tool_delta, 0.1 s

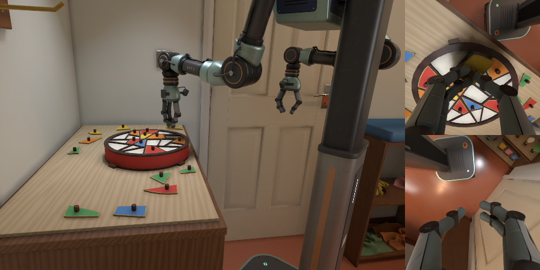R 389 222 1173, 0 100 0, -73 0 69, 25, tips 0 -22 146, 12 21 146, -12 21 146. L -113 261 1021, 3 100 -5, 64 -6 -77, 2, tips 0 10 145, 12 -12 147, -12 -6 145. Base. Camera 382, 1 29 96, 100 -3 0

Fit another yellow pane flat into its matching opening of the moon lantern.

R500500500500500500499t500500500i500500501m500500501 L500501498506501500498t500499500i500505498m500498501 B500500500
